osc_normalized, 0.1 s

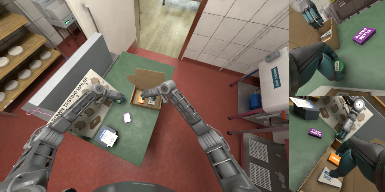R 502 -6 973, 1 -1 -100, 7 100 0, 58, tips 15 10 124, 21 83 125, 4 84 125, -13 85 122. L 497 241 895, 1 -1 -100, -11 99 -1, 46, tips 16 -12 124, 21 -73 126, 4 -73 125, -13 -67 121. Base. Head 5 66. Camera 219 5 1663, 41 3 -91, 8 -100 0

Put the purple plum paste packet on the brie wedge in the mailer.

[-0.093, 0.103, -0.002, 0.000, 0.000, 0.064, -0.43, 0.000, 0.000, 0.000, 0.000, 0.000, 0.000, 0.000, 0.000, 0.000, 0.000, 0.000, 0.000, 0.002, -0.007, 0.134, 0.000, -0.002, -0.013, 0.36, 0.000, 0.000, 0.000, 0.000, 0.000, 0.000, 0.000, 0.000, 0.000, 0.000, 0.000, 0.000, 0.000, 0.000, 0.000, 0.000, 0.000]
